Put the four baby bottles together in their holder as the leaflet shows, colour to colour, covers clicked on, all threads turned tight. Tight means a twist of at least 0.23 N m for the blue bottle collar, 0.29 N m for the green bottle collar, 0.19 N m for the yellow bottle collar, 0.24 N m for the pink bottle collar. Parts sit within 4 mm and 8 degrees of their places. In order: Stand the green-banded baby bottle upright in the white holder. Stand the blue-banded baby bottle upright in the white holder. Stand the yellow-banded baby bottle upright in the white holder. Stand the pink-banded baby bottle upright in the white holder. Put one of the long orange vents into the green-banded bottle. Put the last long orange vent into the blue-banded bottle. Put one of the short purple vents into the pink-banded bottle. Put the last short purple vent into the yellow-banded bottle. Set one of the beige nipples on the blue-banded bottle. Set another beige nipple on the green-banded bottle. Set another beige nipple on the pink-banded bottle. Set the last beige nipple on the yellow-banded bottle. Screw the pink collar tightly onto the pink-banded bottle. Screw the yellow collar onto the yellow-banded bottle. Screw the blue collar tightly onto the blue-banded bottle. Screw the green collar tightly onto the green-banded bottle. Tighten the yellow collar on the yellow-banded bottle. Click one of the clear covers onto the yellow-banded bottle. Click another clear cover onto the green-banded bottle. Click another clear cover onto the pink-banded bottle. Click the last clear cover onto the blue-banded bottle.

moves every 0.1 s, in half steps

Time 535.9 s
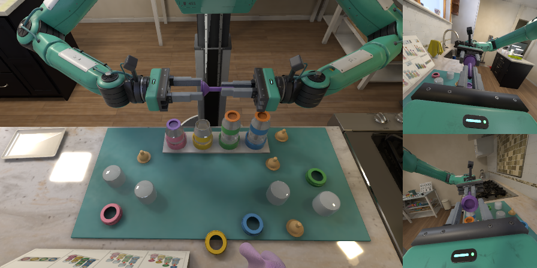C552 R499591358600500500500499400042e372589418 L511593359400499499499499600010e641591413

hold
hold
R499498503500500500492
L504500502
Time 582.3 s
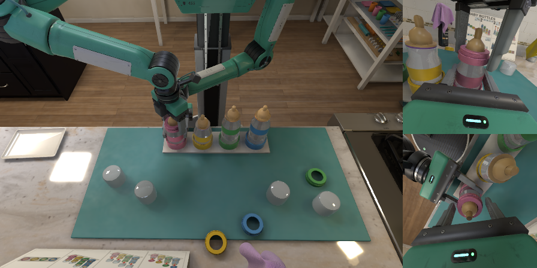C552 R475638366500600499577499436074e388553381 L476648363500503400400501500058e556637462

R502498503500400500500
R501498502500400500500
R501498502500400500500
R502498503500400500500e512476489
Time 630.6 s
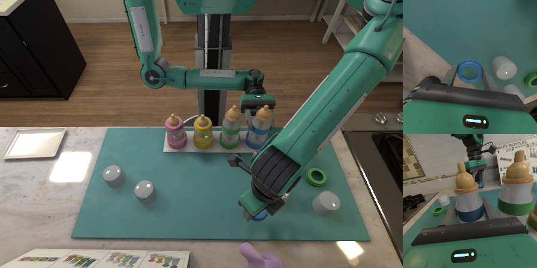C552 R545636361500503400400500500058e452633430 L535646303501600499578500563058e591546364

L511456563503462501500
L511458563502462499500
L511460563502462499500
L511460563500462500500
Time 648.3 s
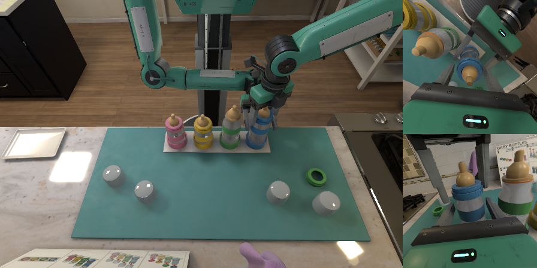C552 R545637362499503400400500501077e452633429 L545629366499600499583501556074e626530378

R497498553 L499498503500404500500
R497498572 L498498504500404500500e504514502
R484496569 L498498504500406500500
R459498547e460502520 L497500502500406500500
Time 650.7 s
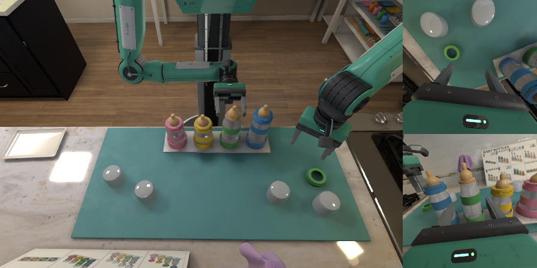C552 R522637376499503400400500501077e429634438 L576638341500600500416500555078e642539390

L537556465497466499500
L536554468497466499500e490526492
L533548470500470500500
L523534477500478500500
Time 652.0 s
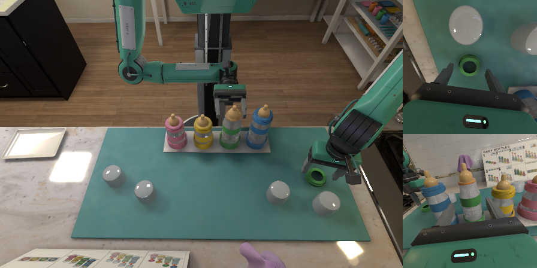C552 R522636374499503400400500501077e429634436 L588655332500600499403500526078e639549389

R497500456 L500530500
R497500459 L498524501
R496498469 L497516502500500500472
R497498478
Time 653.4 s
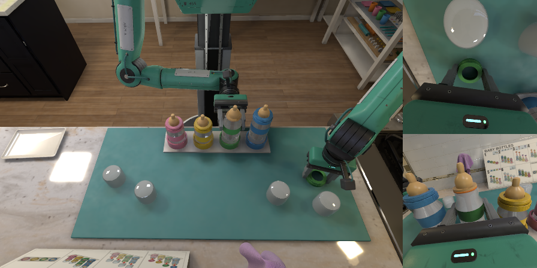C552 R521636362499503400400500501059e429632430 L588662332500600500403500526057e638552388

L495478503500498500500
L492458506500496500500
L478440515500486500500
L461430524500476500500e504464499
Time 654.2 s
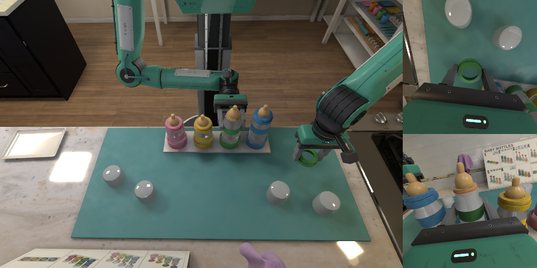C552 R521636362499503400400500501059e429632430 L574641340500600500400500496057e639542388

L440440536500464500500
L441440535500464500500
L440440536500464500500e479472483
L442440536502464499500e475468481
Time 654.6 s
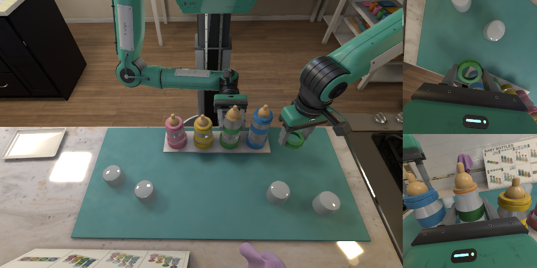C552 R521636362499503400400500501059e429632430 L561628346500600499405500469057e636536386

L441442535502464499500
L440440536500464500500
L440438536500464500500
L442440536500464500500
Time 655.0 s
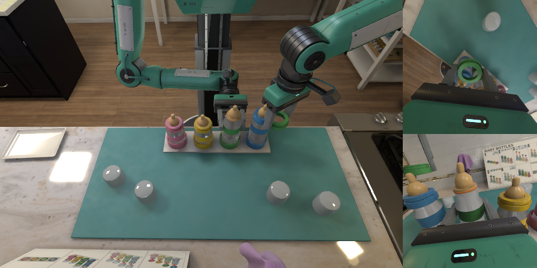C552 R521636362499503400400500501059e429632430 L548615353500600499417500444057e631530381

L441444535500464500500
L441446535501464502500
L440452536501464502500e457472479
L442462536500464500500
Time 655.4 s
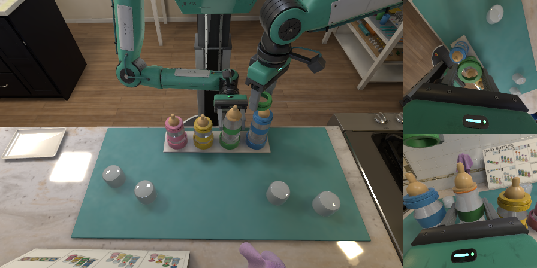C552 R521636362499503400400500501059e429632430 L536604360500600500435499424057e623524377

L443478533500466500500
L446500531500468500500
L456530527500472500500
L468554521500480500500
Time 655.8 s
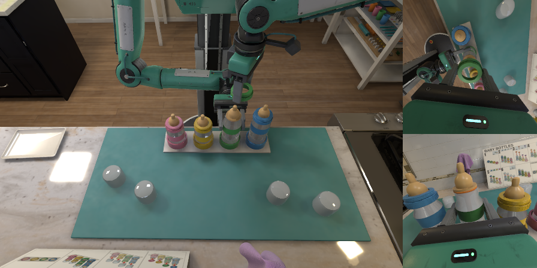C552 R521636362499503400400500501059e429632430 L524604366500600500455500411057e613524371

L483556511500490500500
L493544504
L498524504
hold
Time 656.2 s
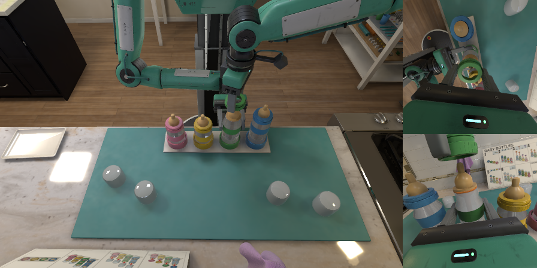C552 R521636362499503400400500501059e429632430 L522614367500600500459500409057e609530369

hold
hold
hold
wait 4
L500516500498498501500
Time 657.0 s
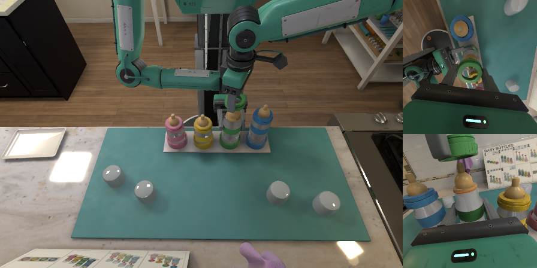C552 R521636362499503400400500501059e429632430 L522614367500600500459500409057e609530369

L502536496499498503500e502518499
L502548499
L500548500
L499538503
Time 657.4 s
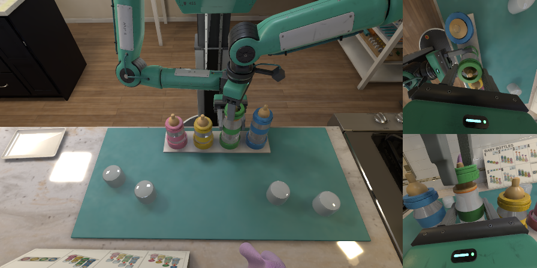C552 R521636362499503400400500501059e429632430 L522623366499600500460500408057e609535369

L499524503
L499518503
L499516503500502500500
R501500502500500500500 L501516502499516498500
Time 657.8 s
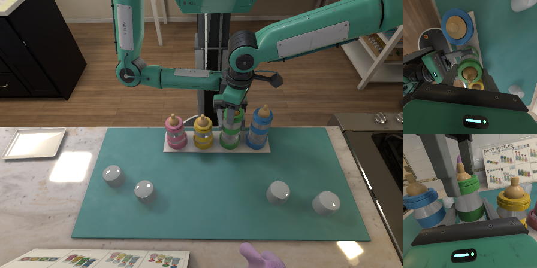C552 R521636362499503400400501501059e429632430 L522626366498600500460499409057e609537369

L503516501499534498500
L503514501498564497500e488494496
L503508501496590498500e485484496
L503506501497604499500e489486498
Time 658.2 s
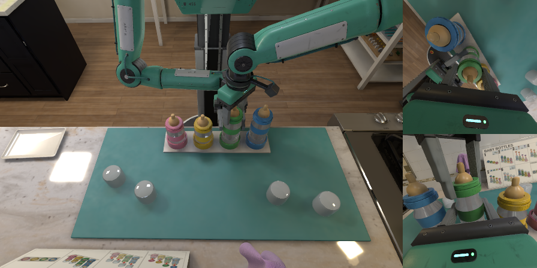C552 R521636362499503400400500501059e430632430 L522628367499600500424499435057e607536368

Re499496496 L503506501499606498500
L503506501499606498500
L504506499499604498500
L504506499499604498500
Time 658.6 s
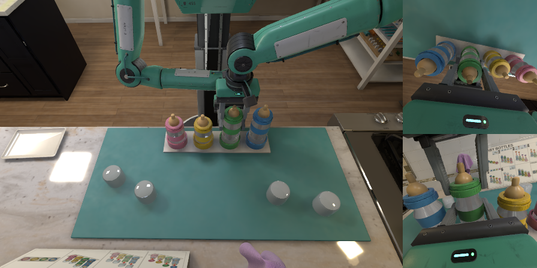C552 R521636362499503400400500501059e430632430 L522628366499600500400499507057e606533368

L504506499499606498500e489488498
L504506499499606498500
L504506499499606498500
L506506501499604498500e489488498
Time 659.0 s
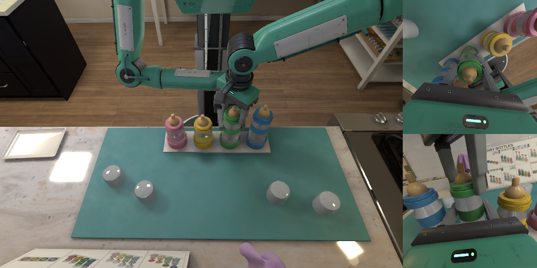C552 R521636362499503400400500501059e430632430 L522628366498600500434499576057e605531367

L506504501499606498500
L504504499498606497500
L504504499498606497500e489490498
L504504499498606497500
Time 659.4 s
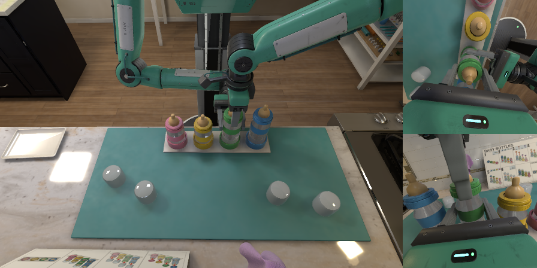C552 R521636362499503400400500501059e430632430 L522628367498600500497500600057e603528367

L504504499496604498500
L504504499497604499500e490488499
L506504498498604497500
L504504499498604497500
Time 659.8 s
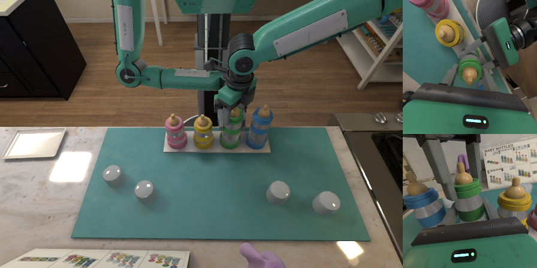C552 R521636362499503400400500501059e430632430 L522628367498600501575501566057e602525367

L504504499496606498500
L504502499496606498500e492490498
L504502499496606498500
L503502498498606497500e492490498
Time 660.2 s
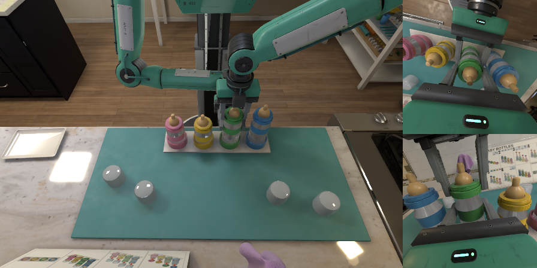C552 R522636362499503400400500501059e430632430 L522628367498600500600502494057e601524367

L503502498498606497500
L503502498497604499500e490490499
L504502499497604499500
L504502499497606499500
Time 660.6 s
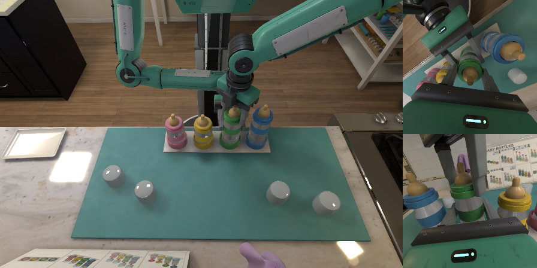C552 R522636362499503400400500501059e430632430 L522628367498600501566502425057e600522367

L504502499496598498500
L503502498496562498500e490494499
L502500499499522498500
hold
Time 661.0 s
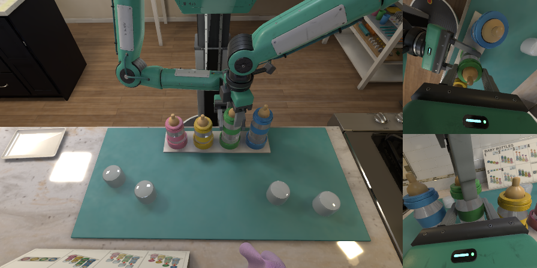C552 R522636362499503400400500501059e430632430 L522628367499600501526501403057e599521367

hold
L504500499497502499516
hold
hold
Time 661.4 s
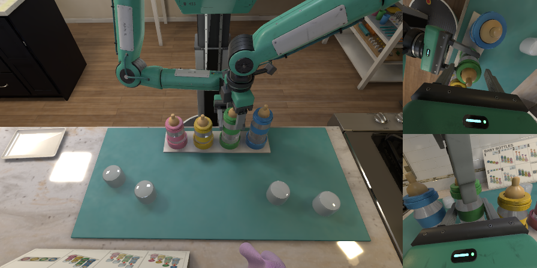C552 R521636362499503400400501501059e430632430 L522629366499600500525500403073e599521367

hold
L499498503500496500500
L499498503500484500500
L499500503500466500500
L499500503500438500500
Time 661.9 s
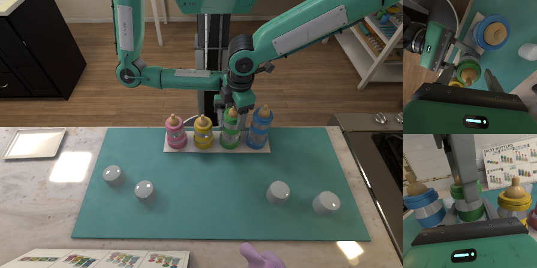C552 R521636362499503400400501501059e430632430 L522629366499600500533500406073e599521367

L499498503500412500500
L498498501500400500500e502504499
L498498501500400500500
L499498503500398500500
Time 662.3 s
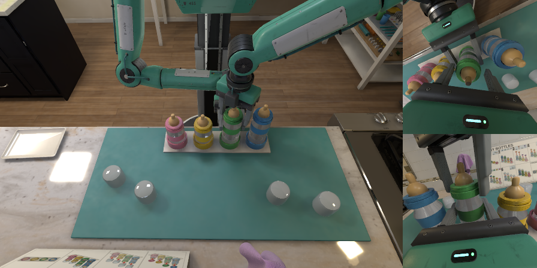C552 R521636362499503400400501501059e430632430 L522628366499600500588501453073e600522367

L499500503500398500500
L499500503498400501500e507508500
L498498501498398501500
L499498503500398500500e507508500
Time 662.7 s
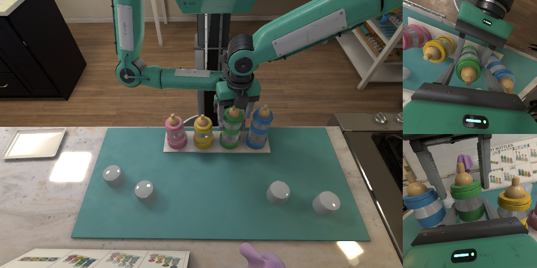C552 R521636362499503400400501501059e430632430 L522629366499600499596501527073e601524367

L499500503501398502500
L499500503501400502500e503508501
L499498503500400500500
L498498501500398500500
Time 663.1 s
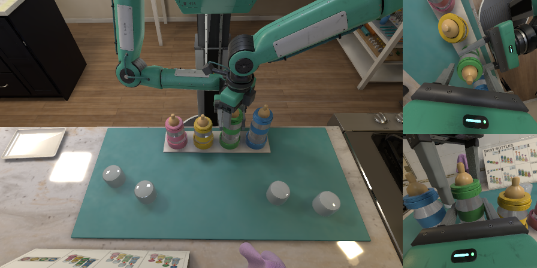C552 R521636362499503400400501501059e430632430 L522629366499600500558501581073e602526367

L499498503500398500500
L499498503498398501500
L499498503498398501500e503510501
L499500503500400500500
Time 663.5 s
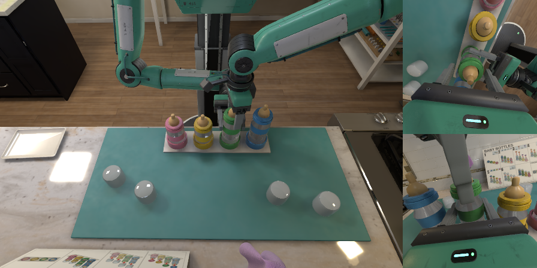C552 R521636362499503400400501501059e430632430 L522628366499600499485500599073e604529367

L498500501500400500500
L498500501500398500500e507510500
L499498503500398500500
L499498503500398500500
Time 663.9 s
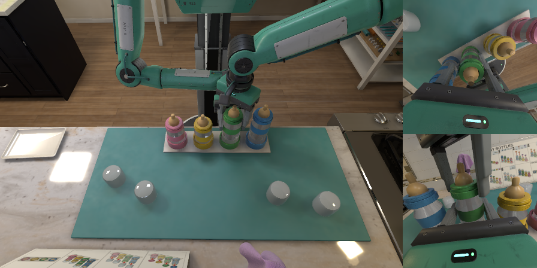C552 R521636362499503400400501501059e430631430 L522629366499600500415499553073e605531367

L499498503500398500500
L499498503498398501500e508512502
L499498503498400501500
L499500503500400500500e503512501
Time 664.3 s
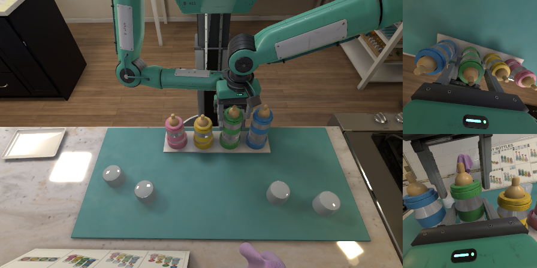C552 R521636362499503400400501501059e430632430 L522628366499600499402499480073e606534368

L498500501501406502500
L498498501500440500500
hold
hold
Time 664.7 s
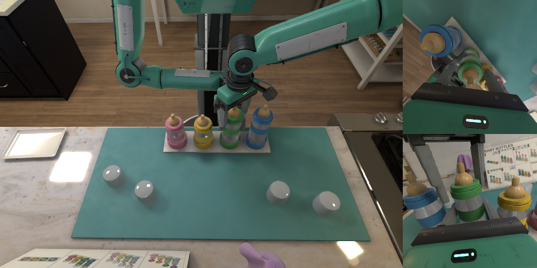C552 R521636362499503400400501501059e430632430 L522629366499600499421499439073e607536368

hold
L499500503500500500481
hold
hold
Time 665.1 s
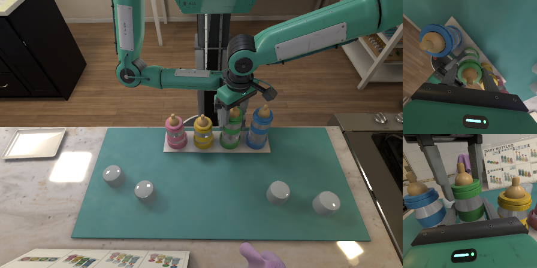C552 R522636362499503400400500501059e430632430 L522629366499600499421499439058e607536368

L499498503
hold
L499498503500500500495
L499500503500508500500
L499502503500524500500
L499502503500548500500e492492498
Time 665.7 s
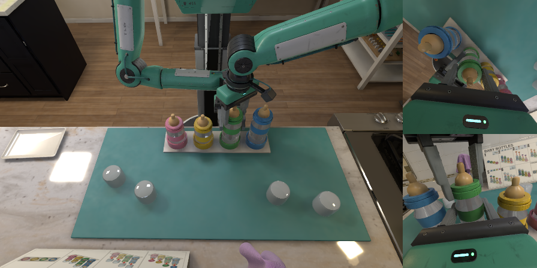C552 R521636362499503400400501501059e430632430 L522629366499600499416499445058e607536368

L501502502500578500500
L502502503500596500500
L502502503499602498500e489488498
L502502503499602498500
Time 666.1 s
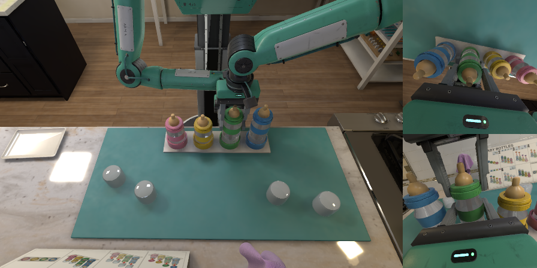C552 R522636362499502400400500501059e430632430 L522629366498600499400498507058e606533368

L502502503501604497500
L504502502501602497500e489486498
L504502502501602497500
L506500501499602498500
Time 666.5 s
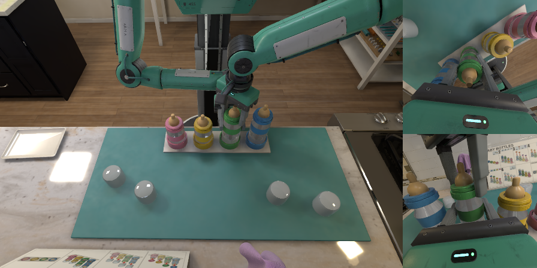C552 R522636362500503400400500501059e430632430 L522629366498600500433499574058e604530367

L506500501498604497500e492488498
L506500501498604497500
L506500501498602497500e492486498
L506500498498602497500
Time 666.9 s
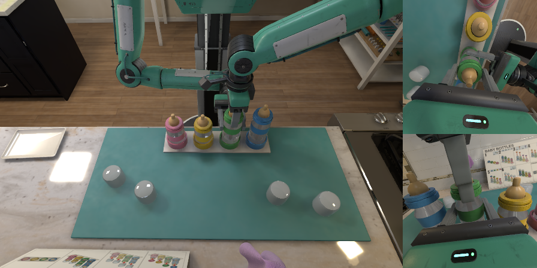C552 R522636362500503400400500500059e430632430 L522629367498600500503500600058e603528367

L506500498498602497500
L506500498498602497500e492486498
L506500498498602497500
L505500497496602498500
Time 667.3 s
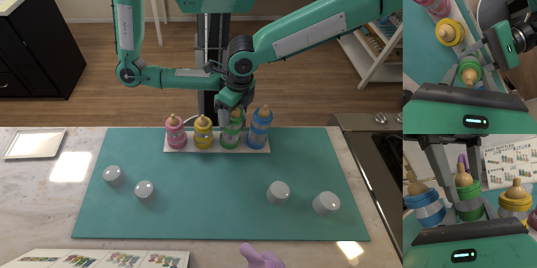C552 R522636362500503400400500500059e430631430 L522629367498600501572501570058e602526367

L505500497496604498500e490486499
L504498495496602498500
L504498495496602498500
L504498495497602499500
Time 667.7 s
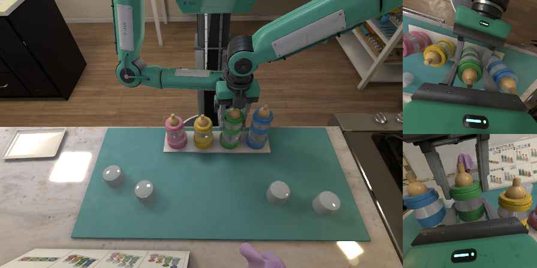C552 R522636361499503400400500501059e430632430 L522629367498600501600502501058e600524367

L503498498497604499500e496488501
L502498499496604498500
L502498499498606497506
R498498504 L503498498498606497504e490490499
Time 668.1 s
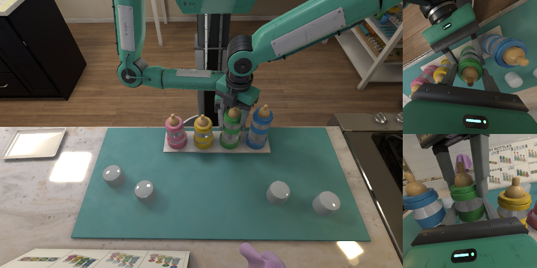C552 R522637361497503400400500503059e431632430 L522629367499600500574501433059e599522367

L504498499499608498500
L507500500499586498500
L509500499498544497500
L507500500498516497500
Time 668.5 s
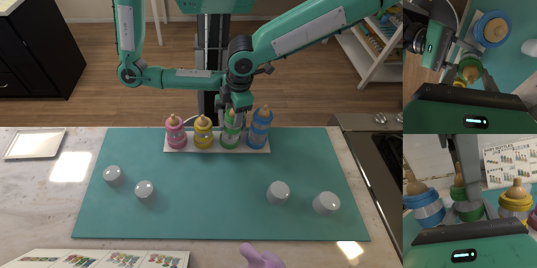C552 R522637361498504400400499502059e431632430 L521629367497600500528501404058e599521367

hold
hold
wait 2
L509500499499504496516
hold
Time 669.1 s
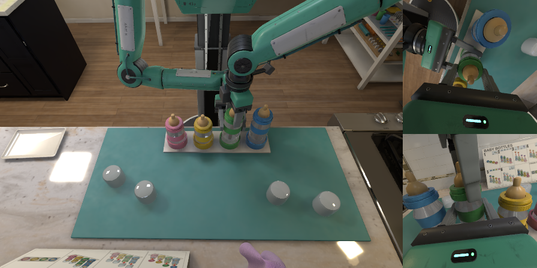C552 R522637361498504400400499502059e431632430 L521629367498600500527501404058e599521367

hold
hold
R499498503500500500518 L497486502
L497466502
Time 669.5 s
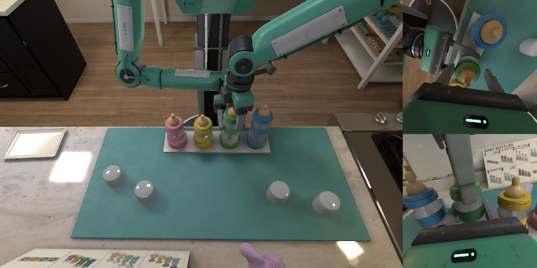C552 R521637362499503400400501501062e429632430 L522628366499600500525500403074e599520367

L499440503e515460512
L503416501e522446519
R500498514 L512412492500492500500e530446523
R501498533 L524428482500482500500
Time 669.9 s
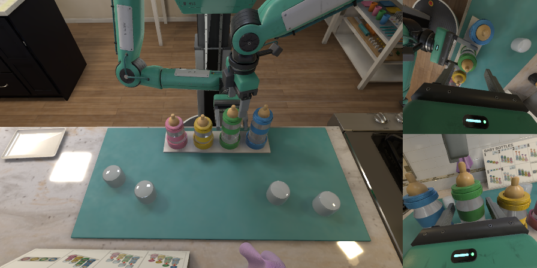C552 R521637363499503400400501501077e429632430 L523612365499600499527500404074e603510371

R500498553 L535458469500474500500
R501496569 L545490460500466500500
R497486557503496501500 L552514455500464500500
R491472526506488501500 L551526454500462500500
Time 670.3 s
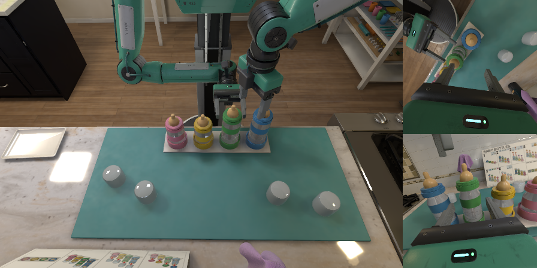C552 R521635375501504400400500499077e428633437 L533609357499600500549500413074e612509375

R482456491507480500500 L548532453500462500504
R475440466509472499500e424466452 L550536452500462500500e542548508
R472428454506466498500e412450437 L550534452500462500500e542550508
R472422451503462498500 L551534454500462500500e529536507
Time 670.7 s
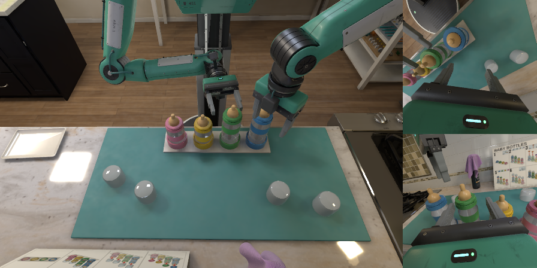C552 R517626370517509402401501483077e413626428 L543616348499600500569501428078e621517377

R472418454501462497500 L552532455498464501500
R471418457498462497500 L550532457497464499500
R471418457494464494500 L550532457499462498500
R470418455492464491500 L549532455500462500500e521542505
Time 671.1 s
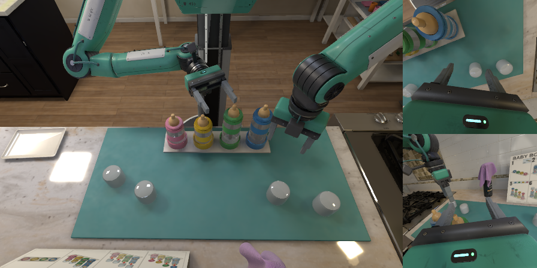C552 R511606359547508412412503453077e393610416 L556624337499600500588500453078e625522379

R470418455489466491500 L551534454500462500500e524550508
R471418457484468491500 L553534453498464501500
R467418462483466492500 L553534453498464501500
R458418473485466496500 L551532454500462500500
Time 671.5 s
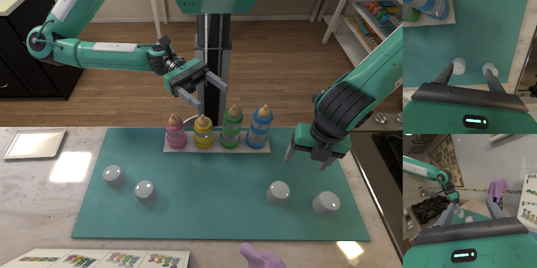C552 R505588349568496427427502432077e377592413 L568632326499600500598501480078e629531380

R448424491488466501500 L548532456500462500500
R442436515493466507500 L549532455497464499500
R440454536500466514500 L550532457497464499500
R441470552503470519500 L549530458500464500500
